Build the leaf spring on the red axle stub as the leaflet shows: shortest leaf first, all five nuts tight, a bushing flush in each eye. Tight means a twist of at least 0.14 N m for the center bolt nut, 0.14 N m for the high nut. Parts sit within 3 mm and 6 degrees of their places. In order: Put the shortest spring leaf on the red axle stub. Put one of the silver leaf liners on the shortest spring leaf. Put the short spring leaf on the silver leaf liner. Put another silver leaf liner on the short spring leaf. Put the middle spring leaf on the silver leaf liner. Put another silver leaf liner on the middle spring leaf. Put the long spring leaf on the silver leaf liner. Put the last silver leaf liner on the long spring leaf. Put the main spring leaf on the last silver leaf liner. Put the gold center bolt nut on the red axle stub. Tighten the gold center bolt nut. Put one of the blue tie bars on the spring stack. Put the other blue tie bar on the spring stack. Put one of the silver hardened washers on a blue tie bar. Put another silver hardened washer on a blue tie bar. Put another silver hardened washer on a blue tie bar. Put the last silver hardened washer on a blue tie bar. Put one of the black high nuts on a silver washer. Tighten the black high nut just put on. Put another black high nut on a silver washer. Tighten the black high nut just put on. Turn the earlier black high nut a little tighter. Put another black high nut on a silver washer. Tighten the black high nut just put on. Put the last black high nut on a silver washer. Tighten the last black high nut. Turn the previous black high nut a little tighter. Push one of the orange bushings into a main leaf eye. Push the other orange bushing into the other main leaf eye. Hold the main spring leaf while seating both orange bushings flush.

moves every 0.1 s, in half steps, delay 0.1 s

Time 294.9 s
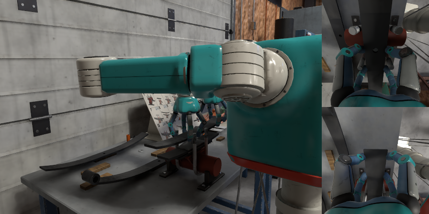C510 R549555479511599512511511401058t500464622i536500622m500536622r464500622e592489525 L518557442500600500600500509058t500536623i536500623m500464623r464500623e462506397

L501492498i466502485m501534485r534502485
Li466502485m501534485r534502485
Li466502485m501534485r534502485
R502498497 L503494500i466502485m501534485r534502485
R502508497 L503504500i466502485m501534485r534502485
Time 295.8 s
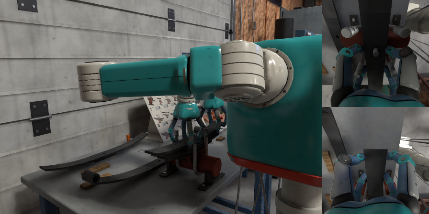C510 R549560479510599512511511401058t500464622i536500622m500536622r464500622e591491525 L518562442500600500600500509058t500536623i536500623m500464623r464500623e462509397

R502506497 L503504500i466502485m501534485r534502485
Li466502485m501534485r534502485
R501498498 Li466502485m501534485r534502485
Li466502485m501534485r534502485
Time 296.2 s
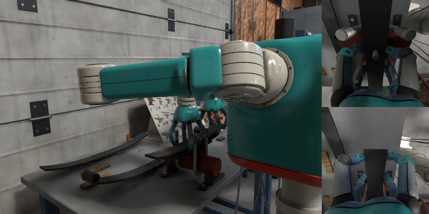C510 R549561479510599512511511401058t500464622i536500622m500535622r464500622e591493525 L518564442500600500600500509058t500536623i536500623m500464623r464500623e462510397

Li466502485m501534485r534502485
Rt500516496i476500492m500476492r525500492 L501496498t500481494i473502491m501526491r527502491
Rt500506499i491500498m500491498r509500498 Lt500494499i490501498m500510498r510501498
Rt500499500i501500500m500501500r499500500 Lt500501500i501500500m500499500r499500500
Rt500498500i502500500m500502500r498500500 Lt500502500i502500500m500498500r498500500
Rt500497500i503500500m500503500r498500500 Lt500503500i502500500m500498500r497500500
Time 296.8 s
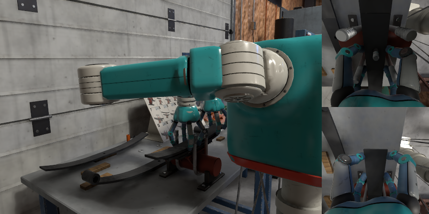C510 R549562479510599512511511401062t500462623i538500623m500537623r462500623e591493525 L518564442500600500600500509063t500538623i538500623m500462623r462500623e462511397

Rt500497500i503500500m500503500r497500500 Lt500503500i503500500m500497500r497500500
R501496498t500491500i509500500m500510500r491500500 L501496498t500506500i506500500m500494500r494500500
Ri509500500r490500500 Lt500506500i507500500m500493500r494500500
Ri506500500m500506500r494500500 Lt500503500i504500500m500496500r496500500
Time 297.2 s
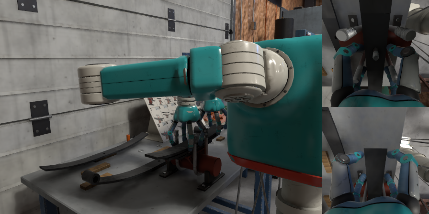C510 R549561479510599512512511401075t500456623i544500623m500544623r456500623e591493525 L518564442500600500600500509072t500543623i542500623m500458623r458500623e462510397

Rt500498500i502500500 Lm500499500
R501492498r501500500 L501492498
R501472498 L501470498
R502450507500498500500 L498442496
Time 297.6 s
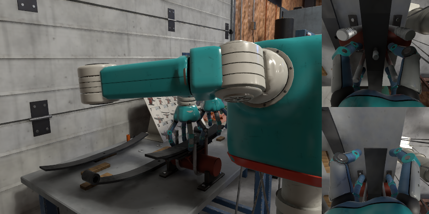C510 R549561479510599512512511401082t500452623i548500623m500547623r452500623e591493525 L518563442500600500600500509077t500545623i545500623m500455623r455500623e462510397

R513450539497484500500 L478422486
R522462575496466499500 L453414473
R528488600494454498500 L425432457
R532512612491448498500e591514542 L400458444
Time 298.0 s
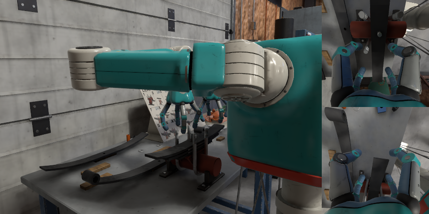C510 R552552490509599511529508405082t500452623i548500623m500547623r452500623e600488529 L511547438500600501600500509077t500545623i545500623m500455623r455500623e460501391

R534526616491446498500e593516536 L387474437
R532530615493446500500 L389478438
R532532615494446501500 L389476438
R532532615494446501500 L391476440
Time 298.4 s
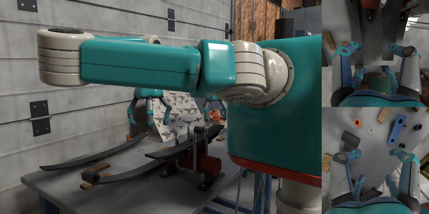C510 R558558516506600507564501423082t500452623i548500623m500547623r452500623e620492538 L486542424500600500600500509077t500545623i545500623m500455623r455500623e457495362

R533534614494444501500 L403480443
R532534615496444502500 L418484452
R532534615496446502500 L442486467
R532534615496446502500 L465490480
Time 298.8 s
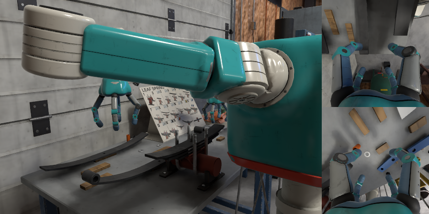C510 R565567542503600504590499456082t500452623i548500623m500547623r452500623e633497540 L466538413500600500600500509077t500545623i545500623m500455623r455500623e462491342

R530534614496444502500 L484494491
R530532611496446502500
R528528597498452503500
R524524579500460503500
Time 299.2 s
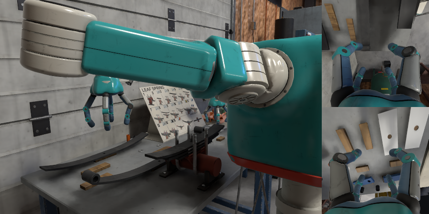C510 R572575567501600500600499494082t500452623i548500623m500547623r452500623e637503540 L463538412500600500600500509077t500545623i545500623m500455623r455500623e463490340

R517514555500472503500
R511506533499482502500
R505502514
hold
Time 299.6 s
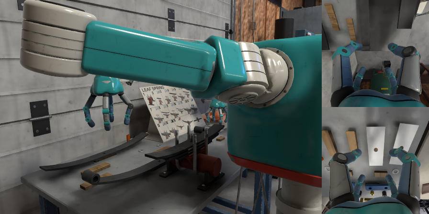C510 R574578578500600499599500513082t500452623i548500623m500547623r452500623e635507540 L463538412500600500600500509077t500545623i545500623m500455623r455500623e463490340

hold
hold
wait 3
R500512500t500503500i496500500m500496500r504500500
R501530498500498500500t500509499i487500499m500487499r513500499
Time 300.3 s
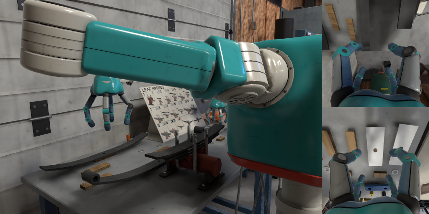C510 R574579578500600500599500513082t500452623i548500623m500547623r452500623e634508540 L463537412500600500600500509077t500545623i545500623m500455623r455500623e463490340

R501540498t500504500i494500500m500494500r505500500
R501540498t500499500i501500500m500502500r498500500
R502532497i505500501m500506501
R501520498
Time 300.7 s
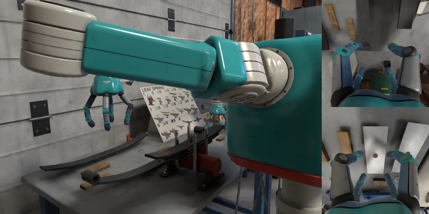C510 R574588578500600499599500514072t500456623i542500623m500542623r457500623e633512540 L463538412500600500600500509077t500545623i545500623m500455623r455500623e463490340

R501510498
hold
hold
hold
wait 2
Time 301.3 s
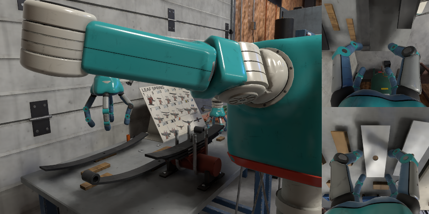C510 R574590578500600499599500514077t500455623i545500623m500545623r455500623e632514540 L463538412500600500600500509077t500545623i545500623m500455623r455500623e463490340

R500500500
R500506500
R501508498
R501498498
Ri501500500
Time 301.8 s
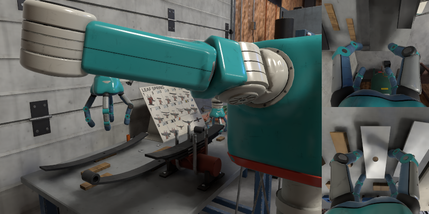C510 R574591578500600500599500514077t500455623i545500623m500545623r455500623e632515540 L463537411500600500600500509077t500545623i545500623m500455623r455500623e463490340

hold
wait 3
R503490500i501500500
R503486500
R500486500
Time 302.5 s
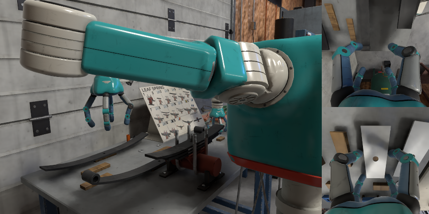C510 R575590578500600499599500514077t500455623i545500623m500545623r455500623e632514540 L463538412500600500600500509077t500545623i545500623m500455623r455500623e463490340

hold
R501496498
hold
Rt500504500i496500500m500496500r504500500
Rt500505500i495500500m500495500r505500500
Rt500505500i495500500m500495500r505500500
